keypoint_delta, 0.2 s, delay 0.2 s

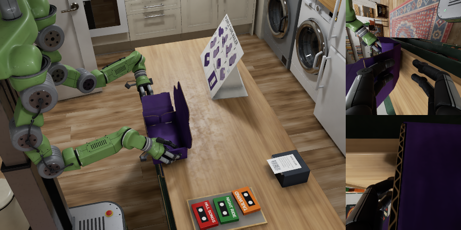R -51 1209 1122, 74 65 19, -24 -1 97, 3, tips 19 -8 144, 18 11 142, -18 8 144, -18 -10 145. L -179 1173 1429, 26 52 -81, -16 85 50, 37, tips 18 27 147, 18 -26 146, -18 -30 146, -18 27 147. Base. Camera 2112, -4 66 75, 100 5 0

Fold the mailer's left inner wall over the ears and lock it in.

R500501500499499505501500496t500523487i500470481m500462471r500538475 L524484472493518510497490491t500505500i500488500m500498500r500507500 B500500500
